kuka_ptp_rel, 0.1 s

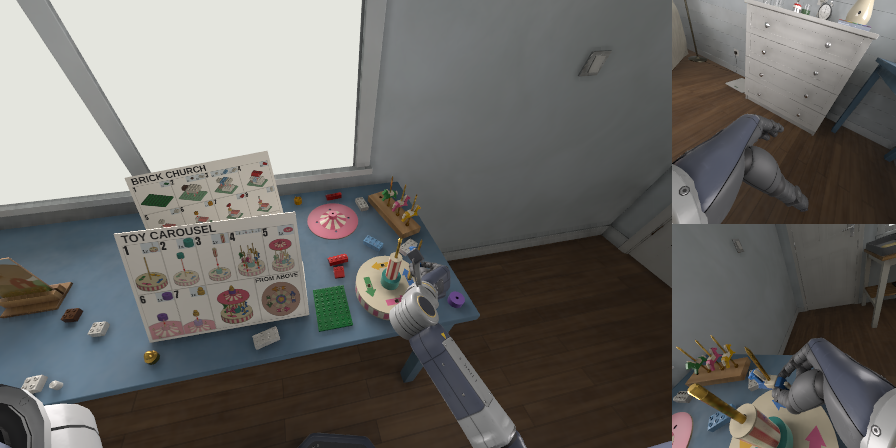R joints 62 14 -91 100 -41 -69 133, 542 -196 896, 79 19 -58, 23 -97 0, 5, tips 15 31 124, 16 56 126, 7 45 63, -10 43 56, -22 42 51. L joints -42 -37 2 67 -28 -84 -134, 45 438 629, 37 67 -65, 87 -49 0, 96, tips 15 12 123, 21 -106 124, 4 -106 125, -13 -107 122, -28 -104 102. Torso joints 608. Base. Head 3 45. Camera 113 5 1471, 71 4 -71, 5 -100 0

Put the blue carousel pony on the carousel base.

R: GRIP(0.0)
